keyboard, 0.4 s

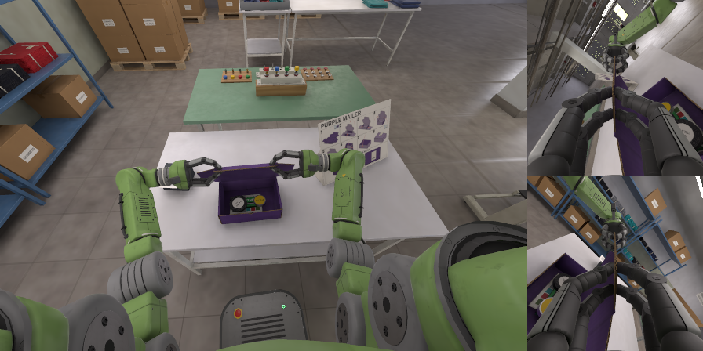R 34 503 423, -99 10 3, -6 -78 62, 0, tips 19 -5 145, 18 7 146, -18 5 145, -18 -7 146. L -155 504 401, 96 11 25, 7 78 -62, 0, tips 18 4 145, 18 -8 146, -18 -6 146, -18 6 146. Base. Head -7 53. Camera 767, 0 80 60, 100 0 0

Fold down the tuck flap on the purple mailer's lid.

R> d4 f31 s31 i33 j3 L> d4 f31 s30 i33 j4
